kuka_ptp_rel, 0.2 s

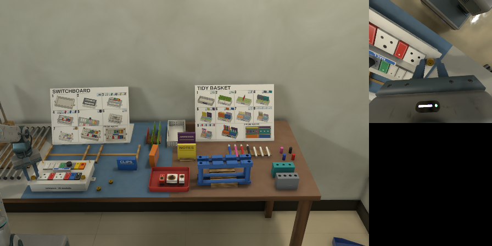R joints -114 15 -13 110 4 55 150, -42 432 72, 0 0 -100, -77 -64 0, 29. Torso joints 319. Base. Camera 727 -670 1064, -6 84 -54, 100 6 -2

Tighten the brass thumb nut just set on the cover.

PTP_REL {A1 4.03, A2 -0.14, A3 4.69, A4 -0.39, A5 -1.49, A6 0.39, A7 -24.15}
GRIP(32.4)
